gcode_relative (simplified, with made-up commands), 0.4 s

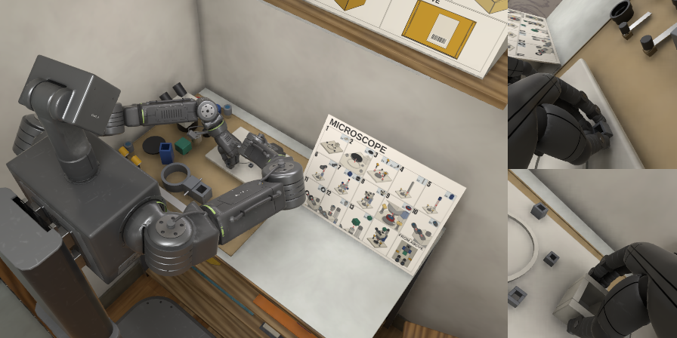R 609 -35 55, 0 0 -100, 100 1 0, 33, tips 14 15 105, 20 61 105, 6 61 105, -8 33 50, -18 33 45. L 540 77 40, 1 0 -100, -1 100 0, 0, tips 14 -30 104, 20 -51 106, 4 -34 96, -8 -34 48, -18 -34 44. Base. Camera -182 -638 1278, 48 40 -78, 64 -77 0

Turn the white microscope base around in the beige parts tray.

T1 G91 G1 X25.0 Y-10.6 Z-0.9 A0.3 B0.3 C16.9 S18.1
T1 M100 (middle) 0.2 1.1 0.5
T1 M100 (ring) 0.1 0.9 -1.6
T1 M100 (little) -0.4 1.0 -0.5
T2 G91 G1 X-1.5 Y-39.0 Z-0.3 A0.0 B-0.2 C16.4 S0.0
T2 M100 (index) -0.4 1.2 -0.3
T2 M100 (middle) -0.1 -3.5 2.6
